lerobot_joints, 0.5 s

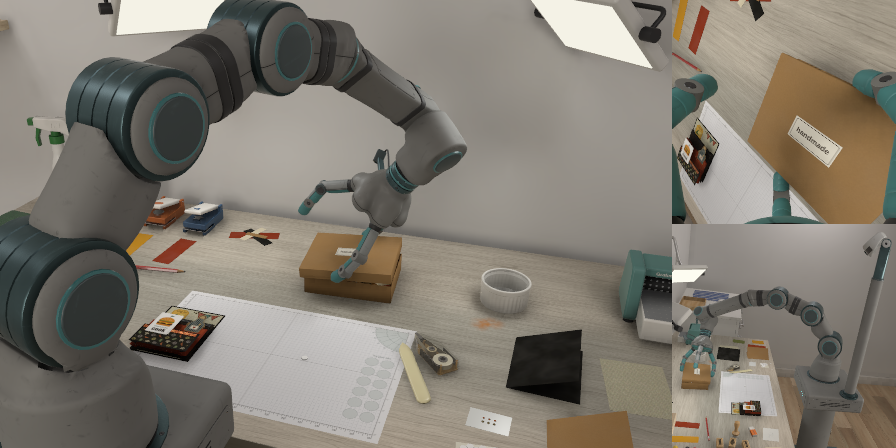R joints 18 41 23 55 41 73 59, 667 -83 839, 11 63 -77, -3 -77 -63, 154, tips 0 -85 180, 77 41 179, -79 41 179. Camera -411 -406 1408, 86 26 -43, 30 -95 1
{"j1.pos": 18.5, "j2.pos": 41.0, "j3.pos": 23.0, "j4.pos": 54.6, "j5.pos": 41.1, "j6.pos": 73.3, "j7.pos": 58.9, "grip.pos": 84, "thumb_x.pos": 0.0, "thumb_y.pos": -84.5, "thumb_z.pos": 180.2, "index_x.pos": 77.4, "index_y.pos": 40.7, "index_z.pos": 179.1, "middle_x.pos": -78.7, "middle_y.pos": 40.7, "middle_z.pos": 179.1}

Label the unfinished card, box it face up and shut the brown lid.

{"j1.pos": 18.9, "j2.pos": 43.7, "j3.pos": 22.1, "j4.pos": 52.1, "j5.pos": 41.1, "j6.pos": 74.5, "j7.pos": 59.3, "grip.pos": 75, "thumb_x.pos": 0.0, "thumb_y.pos": -84.8, "thumb_z.pos": 180.4, "index_x.pos": 65.8, "index_y.pos": 37.9, "index_z.pos": 180.7, "middle_x.pos": -66.4, "middle_y.pos": 38.1, "middle_z.pos": 180.7}
